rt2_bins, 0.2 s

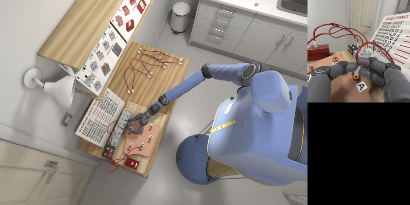R 718 148 907, 49 85 -21, 87 -50 1, 0, tips 0 -14 159, 15 6 160, -15 11 161. Base. Camera 389 439 2438, 14 -35 -93, -93 -37 0

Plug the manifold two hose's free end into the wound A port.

0 128 130 126 128 128 128 255 128 128 128 128 128 128 128 128 128 128 128 128
